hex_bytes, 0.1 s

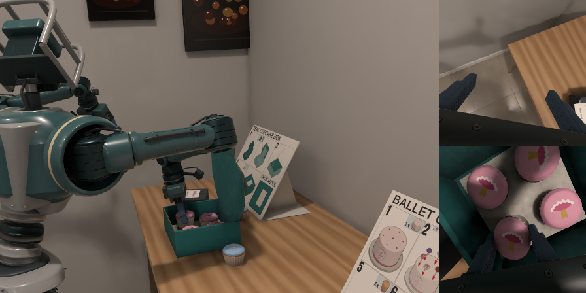R -139 498 1235, 18 98 0, 3 -1 -100, 49. L -468 260 1551, 16 88 45, 95 -1 -33, 110. Base. Camera 557, -1 21 98, 100 5 0

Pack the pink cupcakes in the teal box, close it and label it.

7EE80086580080080092A800800800800800800000800800800
